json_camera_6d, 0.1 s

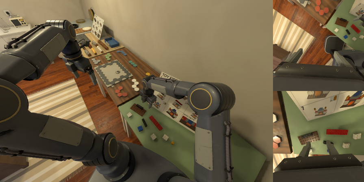R 74 94 741, 0 64 76, 66 58 -49, 54. L -263 -64 529, 0 65 76, 91 32 -28, 110. Base. Camera 764, 0 -65 -76
{"right": {"position": [0.074, 0.094, 0.741], "rotation": [0.754, -0.503, 0.422, 0.657, 0.576, -0.487], "gripper": 0.054}, "left": {"position": [-0.263, -0.064, 0.529], "rotation": [0.424, -0.689, 0.588, 0.906, 0.322, -0.276], "gripper": 0.110}, "base": [0.000, 0.000, 0.000]}

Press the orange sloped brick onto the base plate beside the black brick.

{"right": {"position": [0.113, 0.124, 0.713], "rotation": [0.843, -0.412, 0.346, 0.538, 0.642, -0.546], "gripper": 0.054}, "left": {"position": [-0.263, -0.064, 0.529], "rotation": [0.424, -0.690, 0.587, 0.906, 0.323, -0.274], "gripper": 0.110}, "base": [0.000, 0.000, 0.001]}
